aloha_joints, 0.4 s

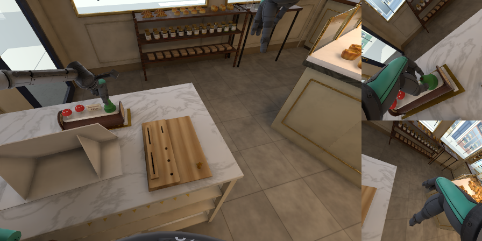R joints 94 38 -72 86 -116 85 -135, 589 -154 440, 0 0 -100, 100 0 0, 96, tips 15 -12 123, 21 106 124, 4 106 125, -13 107 122, -28 104 102. L joints 89 50 -118 65 70 -37 56, 614 415 137, -1 -1 -100, -93 -36 2, 13, tips 15 -27 125, 15 -66 126, 7 -44 69, -10 -41 61, -21 -40 55. Torso joints 428. Base. Camera 81 10 626, 67 8 -74, 12 -99 0
[1.556, 0.874, -2.068, 1.140, 1.215, -0.638, 0.970, 0.14, 0.015, -0.027, 0.125, 0.015, -0.066, 0.126, 0.007, -0.044, 0.069, -0.010, -0.041, 0.061, -0.021, -0.040, 0.055, 1.637, 0.661, -1.248, 1.493, -2.017, 1.478, -2.364, 1.00, 0.015, -0.012, 0.123, 0.021, 0.106, 0.124, 0.004, 0.106, 0.125, -0.013, 0.107, 0.122, -0.028, 0.104, 0.102, 0.428, 0.000, 0.000, 0.000]

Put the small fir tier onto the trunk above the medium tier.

[1.543, 0.867, -2.067, 1.128, 1.212, -0.628, 0.973, 0.00, 0.015, -0.032, 0.124, 0.015, -0.061, 0.125, 0.006, -0.044, 0.069, -0.010, -0.041, 0.061, -0.021, -0.040, 0.055, 1.637, 0.661, -1.248, 1.493, -2.017, 1.478, -2.364, 1.00, 0.015, -0.012, 0.123, 0.021, 0.106, 0.124, 0.004, 0.106, 0.125, -0.013, 0.107, 0.122, -0.028, 0.104, 0.102, 0.428, 0.000, 0.000, 0.000]
